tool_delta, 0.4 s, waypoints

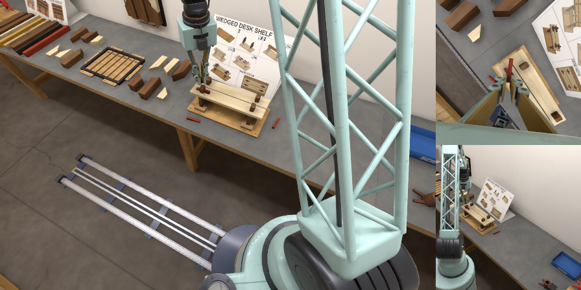R -73 593 689, -1 100 0, 93 1 36, 10. Base. Camera 780, 0 86 51, 100 0 0

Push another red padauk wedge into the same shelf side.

R489569492499499437490 B500500500
